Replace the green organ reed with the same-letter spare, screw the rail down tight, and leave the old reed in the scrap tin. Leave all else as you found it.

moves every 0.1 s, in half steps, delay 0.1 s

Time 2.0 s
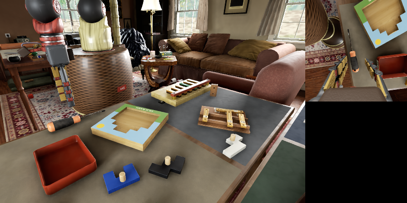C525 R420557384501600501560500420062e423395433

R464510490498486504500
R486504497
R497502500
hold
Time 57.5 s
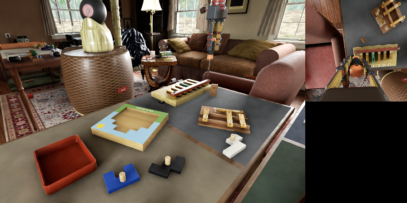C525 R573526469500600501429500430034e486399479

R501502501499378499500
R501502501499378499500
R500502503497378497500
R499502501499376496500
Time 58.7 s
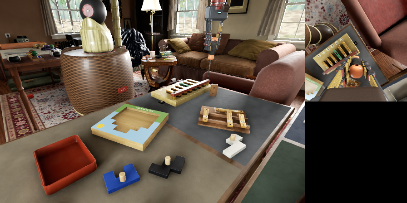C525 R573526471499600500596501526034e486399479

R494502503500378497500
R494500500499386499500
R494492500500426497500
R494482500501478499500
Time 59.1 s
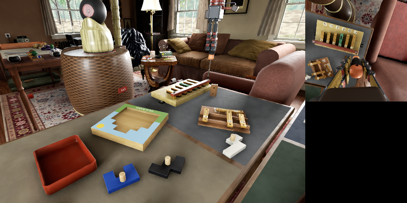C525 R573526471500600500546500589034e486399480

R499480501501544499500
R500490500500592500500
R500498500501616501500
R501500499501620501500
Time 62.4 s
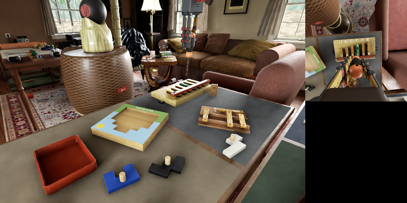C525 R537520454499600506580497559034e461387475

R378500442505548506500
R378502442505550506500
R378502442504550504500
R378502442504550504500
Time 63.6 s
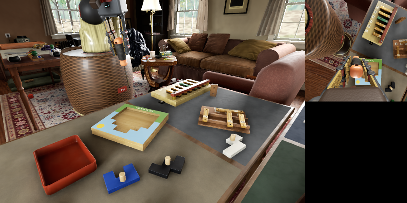C525 R464520418511598517591497459034e428381477

R382506443506548503500
R396516449506540503500
R415532459504532502500
R446556474501522501500
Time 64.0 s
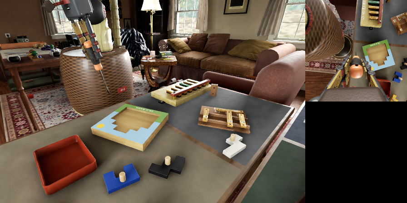C525 R442522407517597517574499432034e426382470

R472574488
R490576495
R494568497497502503500
R490550493
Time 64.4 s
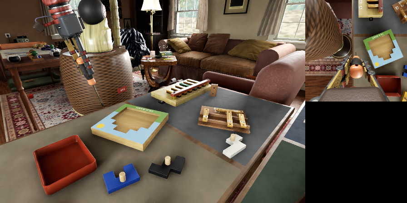C525 R436537404517597517569500427034e424387458

R481534485496500504500
R468526472493498507500
R457536466491500511500
R449550460490500515500
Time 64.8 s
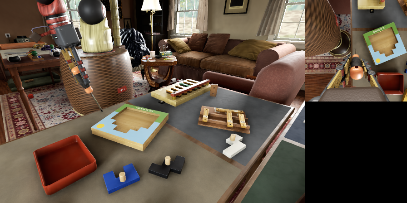C525 R431543399515598513568499427034e423390451

R447560454488500517500
R449568454485500516500
R452570457485500514500
R457574466487500512500
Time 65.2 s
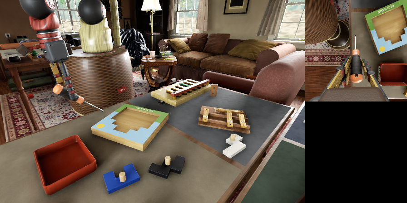C525 R421555390505600506568500427034e421396440

R464576470491500508500
R473574476
R481566485
R488554492497500503500
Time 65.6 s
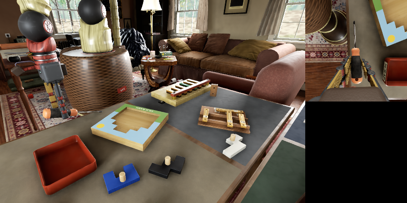C525 R414570384502600502568500427034e418406428

R494542497
R497530500
R499520501
hold
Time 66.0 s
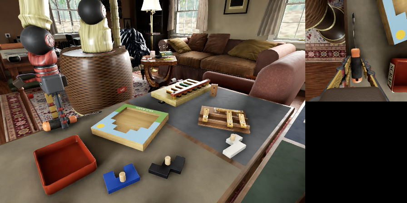C525 R413578383501600501568500427034e417413421

hold
hold
R500500503499500501500
R499502501499500501514
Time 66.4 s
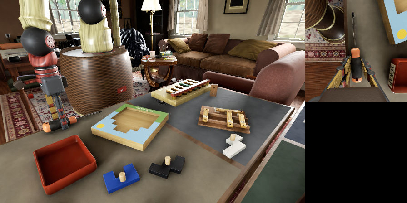C525 R413579383501600501568500427034e417413421

hold
hold
hold
R500500503
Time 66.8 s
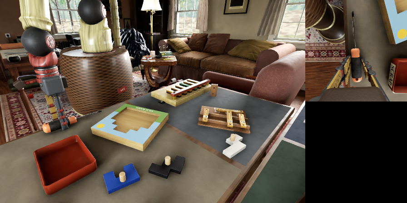C525 R413579382500600500568500427040e417413421

hold
hold
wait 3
R501502504
hold
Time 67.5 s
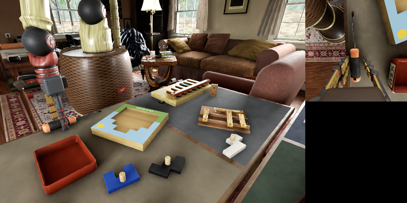C525 R413579383500600500568500427048e417413421

R503502503
hold
hold
R500488503
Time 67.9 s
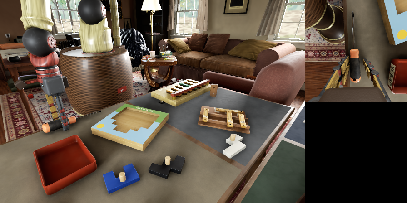C525 R413579383500600500568500427048e417413421

R500470503
R500446503
R503432506500502500487
R518430511500514500500
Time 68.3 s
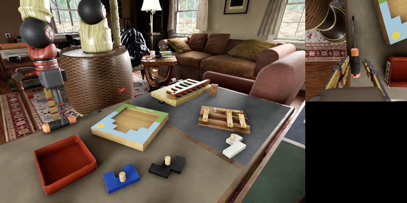C525 R413571383500600500568500427048e418409425

R540442520501530499500
R570464531501554499500
R595484540501572499500
R609496549501584499500
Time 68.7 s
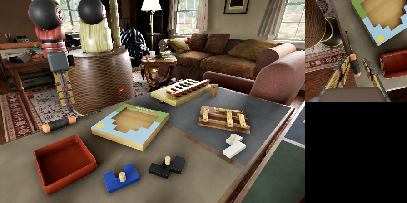C525 R424561387500600500545500411048e423400435

R613498551500588497500
R616500551500590497500
R617502552502590496500
R615502554502590496500
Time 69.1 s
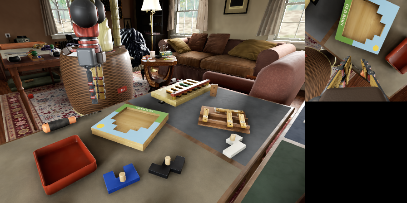C525 R447560397498600499484499401035e434398441

R611502552500588494500
R613500551500588494500
R614500552502590496500
R616500551502592496500
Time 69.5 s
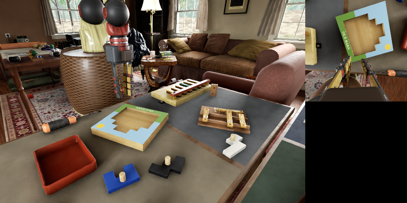C525 R470560407499600499428499430035e446397446

R617502550502592496500
R617500552502592496500
R617500552503592497500
R616500551503590494500
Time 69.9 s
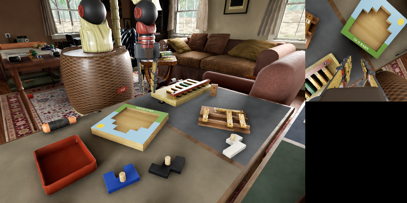C525 R494559418498600499401498488035e458398452

R616502551503590494500
R614502550502590496500
R609504547503586497500
R589516540503572497500
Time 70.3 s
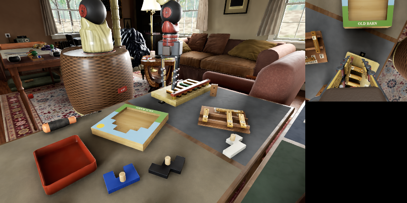C525 R518559428499600499413499550035e470401457

R565528529503554497500
R536536516502532496500
R515538505500514497500
R501532501
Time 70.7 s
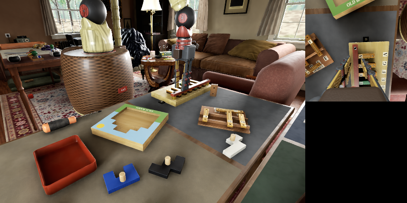C525 R530565433499600500435499576035e480406458

R497522500501500499480
hold
hold
hold
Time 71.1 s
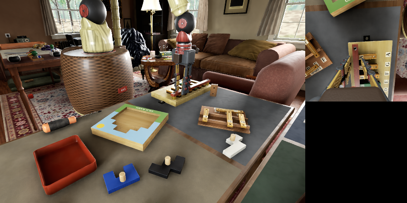C525 R530568433500600501435499576034e483409457

R497502500
hold
hold
hold
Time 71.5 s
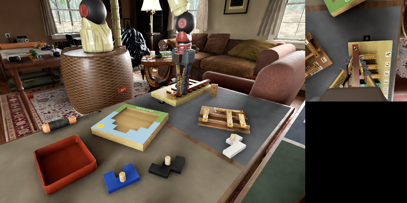C525 R530568434500600500435499576019e483409457

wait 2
R499500501
R501498504499500501500
R501494504497500503500
R500490503497500503500
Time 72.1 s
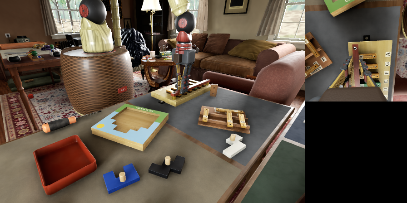C525 R530568434499600500435499576019e483409457

R500490503496500504500
R501486504
R501484504497500506500
hold
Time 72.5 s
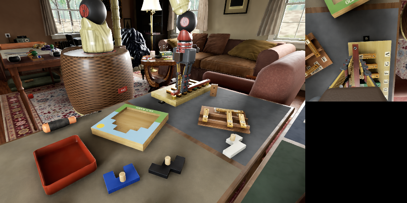C525 R530566434496600498435499576019e483408458

R503498500
R507500496500494497500
R509500492500494497500
R510500493501494499500
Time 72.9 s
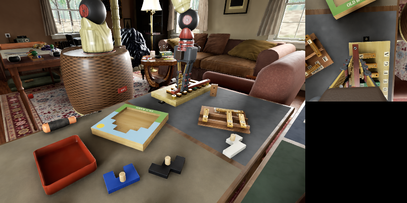C525 R531565433495600497434499575019e483408459

R510498493501494499500
R510498493500494497500
R510498493500494497500
R510500493500494497500
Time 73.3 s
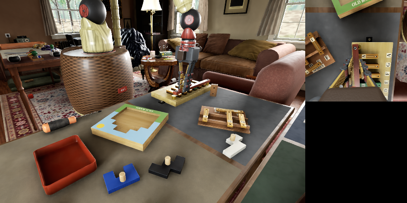C525 R532566432495600497431499572019e484409458

R512500492500492497500
R512498492500492497500
R510498493501494499500
R509500495501494499500
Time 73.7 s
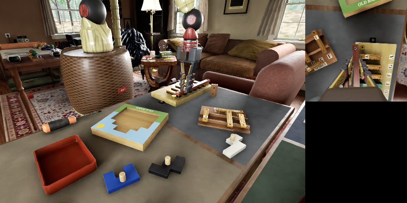C525 R534565430495600496427499568019e485409457

R509500495501494499500
R510500493500494497500
R510500493500494497500
R510502493500494497500
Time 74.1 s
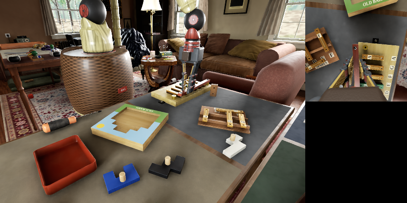C525 R536566428496600497424499565019e486410456

R510502493503494497500
R509504495503496497500
R509504495503496497500
R507506496503496494500
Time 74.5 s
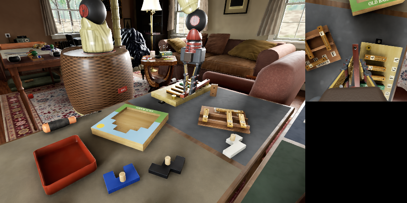C525 R538566427497600498422499562019e487411455

R504508499503498494500
R501508499504500496500
R500506500
R500504500503500497500
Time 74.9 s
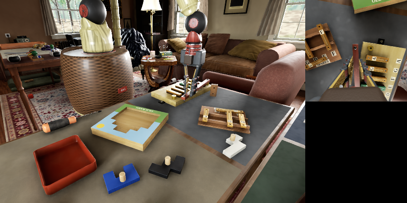C525 R538568426499600500421499561019e487412453

hold
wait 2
R497500500500500500500
hold
hold
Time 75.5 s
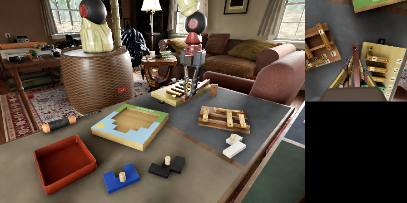C525 R538569426499600501421499561019e487413453

hold
R497500500500500500512
hold
hold
hold
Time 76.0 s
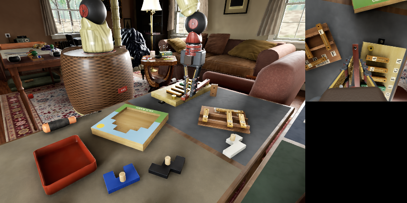C525 R538568426499600501421499561020e487412453

hold
hold
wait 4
R496502498500500497500
hold
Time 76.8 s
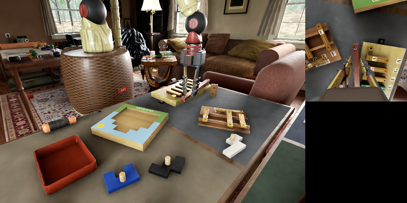C525 R538568426499600501421499561031e487412453

hold
hold
hold
R500490500
R500480503500498500493
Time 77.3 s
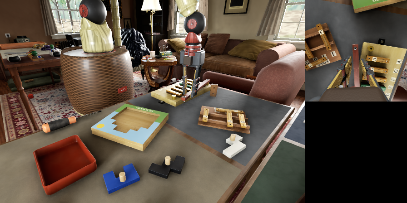C525 R538569426500600501421500561031e487412452

R501470513500486500500
R502470526500470500500
R505478544500450500500
R508488558500434500500
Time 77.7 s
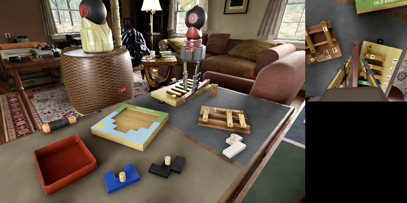C525 R539563428500600500415500552031e484409455

R507494567500422500500
R509494568500418500500
R507496570500418500500
R507498570500420500500
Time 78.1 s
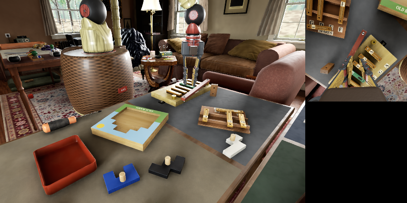C525 R541561441500600500400500502024e484406463

R507496567501422499500
R508496561501428499500
R505498547501444499500
R502500531500462500500
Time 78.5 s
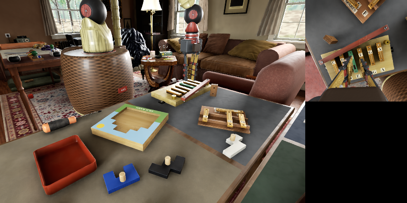C525 R543560455500600500414500449024e485405470

R499500514500482500500
hold
R497500500
hold
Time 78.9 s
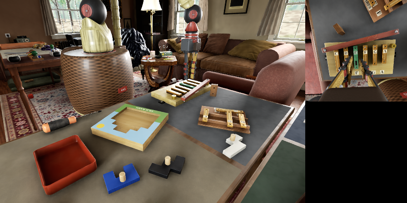C525 R544560459500600499424500435024e485405472

hold
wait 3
R499510501e517500495
R499520501501498499500
R500532500
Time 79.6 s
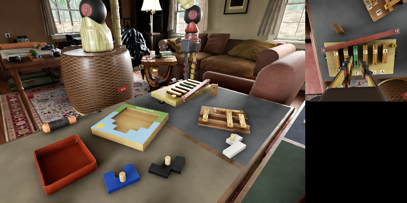C525 R543561460500600500424500435024e486405472

R497542500501498501500
R499538501500498500500
R499530501
R497520500
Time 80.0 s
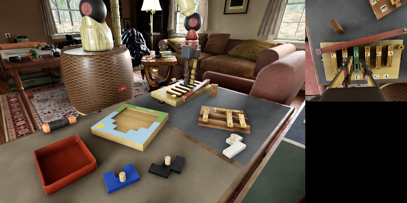C525 R544568460500600500425500434024e491409471

R499512499500500500484
hold
hold
hold
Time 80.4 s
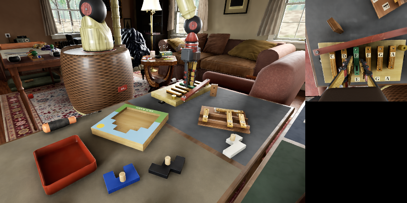C525 R544571460499600500425500434021e493411471

hold
hold
hold
hold
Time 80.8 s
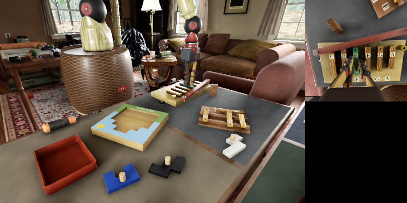C525 R544571459499600500425500434017e493411471

hold
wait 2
R499496501
R499492501
R499488501
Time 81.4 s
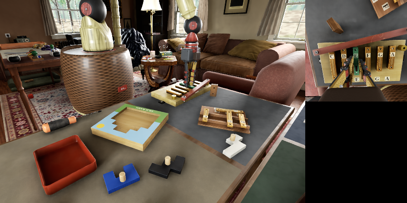C525 R544571459499600500425500434017e493411471

R499480501
R497470500
R490454493
R481446479
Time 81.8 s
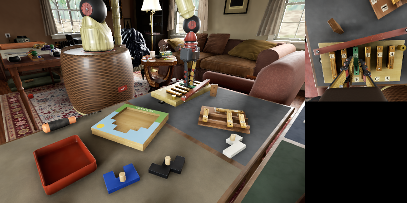C525 R544570460501600499425500434017e491410472

R459462456
R440482433
R425492414
R416498406
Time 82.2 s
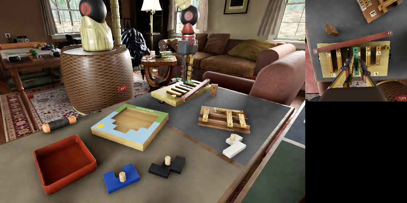C525 R537561451500600501425501434017e483403467

R410502403
R410500400497500500500
R410500400
R409500402
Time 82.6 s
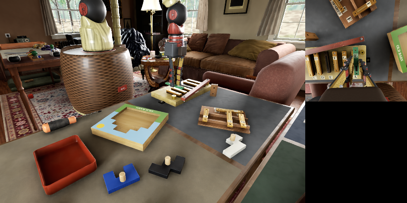C525 R520560431501600502425502434017e474401457

R410502403
R412500402
R410502400
R412500399497502503500
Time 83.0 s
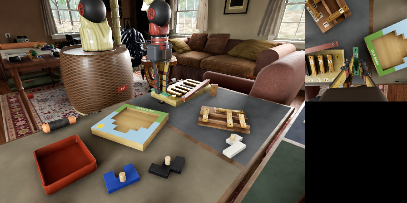C525 R502560411501600502425502434017e464400446

R410500400
R412500402497500503500
R412502402
R412500402
